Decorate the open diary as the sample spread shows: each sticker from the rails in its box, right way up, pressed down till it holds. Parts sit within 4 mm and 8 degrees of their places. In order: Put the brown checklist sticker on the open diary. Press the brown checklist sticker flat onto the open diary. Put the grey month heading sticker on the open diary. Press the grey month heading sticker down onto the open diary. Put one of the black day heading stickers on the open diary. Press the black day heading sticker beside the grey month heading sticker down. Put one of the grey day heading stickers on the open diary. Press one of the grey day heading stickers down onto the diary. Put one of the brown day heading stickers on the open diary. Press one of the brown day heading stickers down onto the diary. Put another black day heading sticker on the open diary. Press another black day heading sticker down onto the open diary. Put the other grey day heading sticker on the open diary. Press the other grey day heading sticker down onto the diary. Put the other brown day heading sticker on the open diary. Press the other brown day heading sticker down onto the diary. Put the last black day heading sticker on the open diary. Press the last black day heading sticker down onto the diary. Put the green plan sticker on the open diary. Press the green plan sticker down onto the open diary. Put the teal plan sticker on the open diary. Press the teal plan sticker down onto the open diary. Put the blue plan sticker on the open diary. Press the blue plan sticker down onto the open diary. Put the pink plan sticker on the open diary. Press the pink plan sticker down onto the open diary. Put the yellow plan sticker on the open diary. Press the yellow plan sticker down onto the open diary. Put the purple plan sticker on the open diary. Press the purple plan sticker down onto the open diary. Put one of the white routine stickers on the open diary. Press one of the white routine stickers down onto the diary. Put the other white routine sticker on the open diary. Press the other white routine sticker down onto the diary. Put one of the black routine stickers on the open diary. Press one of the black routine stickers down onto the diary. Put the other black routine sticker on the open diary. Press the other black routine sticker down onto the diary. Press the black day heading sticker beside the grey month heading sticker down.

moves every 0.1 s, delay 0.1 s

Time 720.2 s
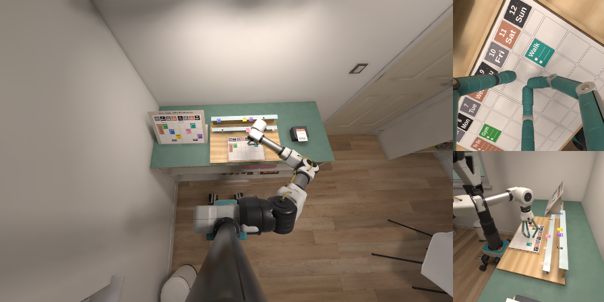C568 R552778382500600508505508400012t500474699i505502698m494502698e610700306

R455483507523500501500e494517490
R455484508523500502500
R455485509523500502500
R456486510524500501500
R456487512524500501500
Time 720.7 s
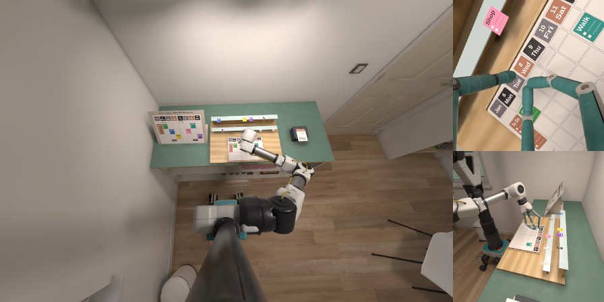C568 R534772388499592539504539408012t500474699i505502698m494502698e607707303

R456491514524500501500
R457495517523500501500
R458499520523500501500
R459501522524500501500
R459502523524500501500
